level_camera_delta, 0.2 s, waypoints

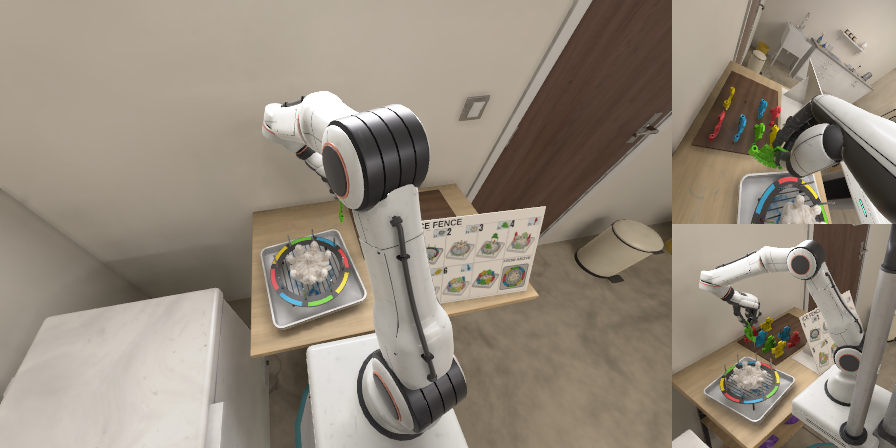R 19 572 594, 7 100 3, 99 -6 -14, 2, tips 21 53 176, 34 76 178, 9 77 178, -15 61 79, -31 59 72. Base. Camera 1634, 0 77 63, 100 0 0

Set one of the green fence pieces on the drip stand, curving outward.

R450500480497539502498t501513496i498493497m500493497r500500500l501500500 B500500500
